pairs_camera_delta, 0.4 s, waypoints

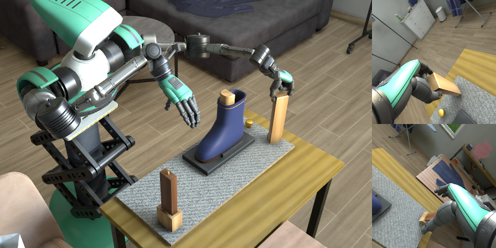R -12 -32 1413, 0 78 63, 80 37 -46, 96, tips 15 -12 123, 21 106 124, 4 106 125, -13 107 122, -28 104 102. L 366 -103 1724, 0 78 63, -95 20 -24, 28, tips 15 -17 124, 14 -77 125, 6 -43 71, -10 -40 63, -21 -39 56. Camera 1239, 0 -78 -63

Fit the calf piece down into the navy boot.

R: position x=+0 y=+0 z=+0 rotation rx=+0.0 ry=+0.0 rz=+0.0 | L: position x=+0 y=-5 z=-4 grip=-15 thumb thumb_x=+4 thumb_y=-44 thumb_z=-16 index index_x=+7 index_y=+44 index_z=-18 middle middle_x=+0 middle_y=+0 middle_z=-4 ring ring_x=+0 ring_y=+0 ring_z=-4 little little_x=+0 little_y=+0 little_z=-3
